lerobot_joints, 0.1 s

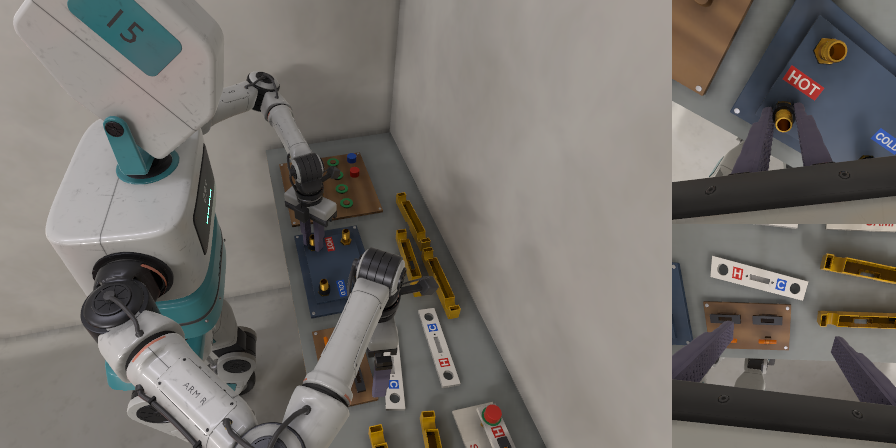R joints 91 51 -87 111 -88 93 -119, 426 -217 167, 0 0 -100, 0 -100 0, 128. L joints 66 54 -88 126 -112 84 -58, 336 200 26, 0 0 -100, 75 -66 0, 27. Torso joints 388. Base. Camera 325 -643 991, 6 68 -73, 99 -10 -2
{"right_j1.pos": 90.9, "right_j2.pos": 50.7, "right_j3.pos": -86.7, "right_j4.pos": 111.1, "right_j5.pos": -88.0, "right_j6.pos": 93.5, "right_j7.pos": -119.4, "right_grip.pos": 100, "left_j1.pos": 65.9, "left_j2.pos": 53.9, "left_j3.pos": -88.0, "left_j4.pos": 126.3, "left_j5.pos": -111.9, "left_j6.pos": 84.2, "left_j7.pos": -58.1, "left_grip.pos": 21, "t1.pos": 387.7, "forward.pos": 0.0, "left.pos": 0.0, "turn_left.pos": 0.0}

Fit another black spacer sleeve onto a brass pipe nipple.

{"right_j1.pos": 90.9, "right_j2.pos": 50.7, "right_j3.pos": -86.7, "right_j4.pos": 111.1, "right_j5.pos": -88.0, "right_j6.pos": 93.5, "right_j7.pos": -119.4, "right_grip.pos": 100, "left_j1.pos": 66.0, "left_j2.pos": 54.0, "left_j3.pos": -88.0, "left_j4.pos": 126.4, "left_j5.pos": -111.8, "left_j6.pos": 84.3, "left_j7.pos": -58.1, "left_grip.pos": 32, "t1.pos": 387.7, "forward.pos": 0.0, "left.pos": 0.0, "turn_left.pos": 0.0}
